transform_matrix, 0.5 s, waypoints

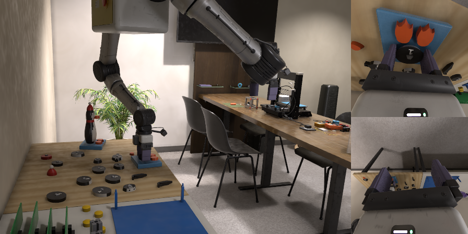R 536 -103 1136, 0 0 -100, 0 -100 0, 94. L 138 177 837, -1 0 -100, -8 -100 0, 58. Base. Camera -377 -1110 1323, 45 87 -22, 89 -45 4
right matrix: 1.000 0.000 0.001 0.536 0.000 -1.000 0.000 -0.103 0.001 0.000 -1.000 1.136; gripper: 0.094
left matrix: 0.997 -0.081 -0.006 0.138 -0.081 -0.997 -0.004 0.177 -0.006 0.005 -1.000 0.837; gripper: 0.058
base: 0.000 0.000 0.000

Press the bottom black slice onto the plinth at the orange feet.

right matrix: 1.000 0.000 0.000 0.536 0.000 -1.000 0.000 -0.104 0.000 0.000 -1.000 1.136
left matrix: 0.997 -0.081 -0.006 0.138 -0.081 -0.997 -0.004 0.177 -0.006 0.004 -1.000 0.822; gripper: 0.048
